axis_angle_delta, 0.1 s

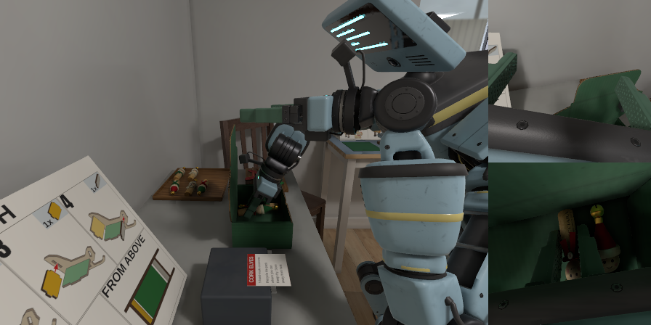R 565 72 19, 47 5 -88, 12 -99 1, 18. L 510 263 330, 93 -36 -7, -37 -93 -6, 110. Base. Camera 479 718 396, 14 -93 -33, -99 -14 -2

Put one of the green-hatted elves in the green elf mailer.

right rotation: 0.23 0.72 0.66 0.1; gripper: 3.1
left position: 0.0 0.0 0.0
